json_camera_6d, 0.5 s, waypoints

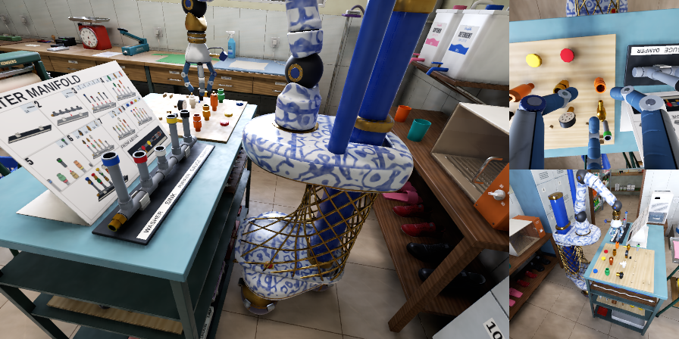R -195 -293 846, -5 83 56, -68 38 -63, 55, tips 0 -36 146, 31 18 147, -31 18 146. Base. Camera 1235, 6 -81 -58
{"arm": {"position": [-0.195, -0.293, 0.846], "rotation": [0.729, 0.411, -0.548, -0.683, 0.378, -0.626], "gripper": 0.055, "thumb": [0.000, -0.036, 0.146], "index": [0.031, 0.018, 0.147], "middle": [-0.031, 0.018, 0.146]}, "base": [0.000, 0.000, 0.000]}

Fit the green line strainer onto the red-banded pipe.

{"arm": {"position": [-0.174, -0.372, 1.016], "rotation": [0.742, 0.416, -0.526, -0.668, 0.392, -0.632], "gripper": 0.056, "thumb": [0.000, -0.036, 0.146], "index": [0.031, 0.018, 0.147], "middle": [-0.031, 0.018, 0.147]}, "base": [0.000, 0.000, 0.000]}
